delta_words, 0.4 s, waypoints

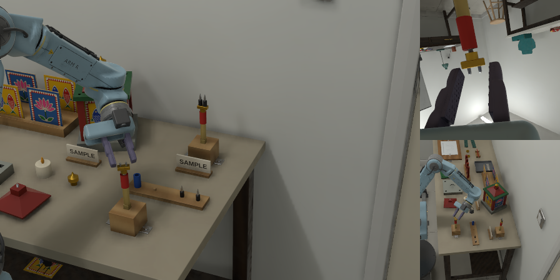R -177 749 1177, 32 53 -78, 92 1 39, 32. Camera 917, -1 52 86, 100 1 0

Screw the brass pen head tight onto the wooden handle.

R left 3 up 33 away 2 tipaway 14 ccw 23 tipleft 10
